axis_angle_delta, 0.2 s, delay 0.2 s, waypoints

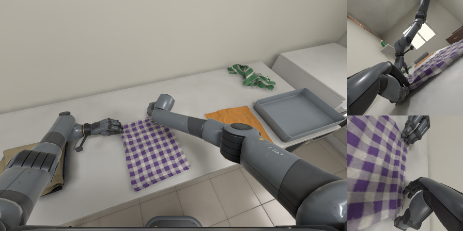R 668 79 829, 41 -30 -86, 30 93 -18, 63, tips 17 7 124, 27 87 125, 6 87 125, -16 87 121. L 553 284 825, 21 -63 -74, -23 71 -67, 0, tips 16 -45 121, 24 -58 125, 6 -57 124, -13 -52 121. Base. Head 0 52. Camera 124 0 1504, 62 0 -78, 0 -100 0

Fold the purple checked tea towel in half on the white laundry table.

right position: 0.1 0.0 -0.2; rotation: -0.12 0.47 -0.87 0.5; gripper: 6.5; thumb: 0.0 0.0 0.0; index: 0.0 0.3 0.0; middle: 0.0 0.0 0.0; ring: 0.0 0.0 0.0
left position: 0.1 0.0 -0.1; rotation: 0.06 -1.00 0.02 0.3; thumb: 0.4 -2.0 -1.0; index: -0.1 1.7 -0.7; middle: 0.0 0.7 -0.3; ring: 0.0 0.0 0.0
base: 0.0 0.0 0.0
head: -0.1 0.0
